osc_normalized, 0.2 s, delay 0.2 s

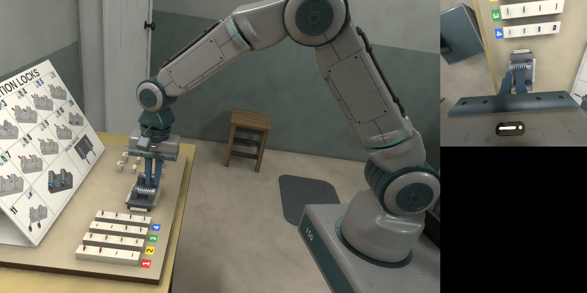R 542 -217 916, 0 0 -100, 98 -21 0, 9. Base. Camera 572 464 1390, -23 -85 -47, -97 19 14

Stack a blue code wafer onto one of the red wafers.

[0.036, 0.171, -0.087, 0.000, 0.000, 0.000, 0.83, 0.000, 0.000, 0.000]
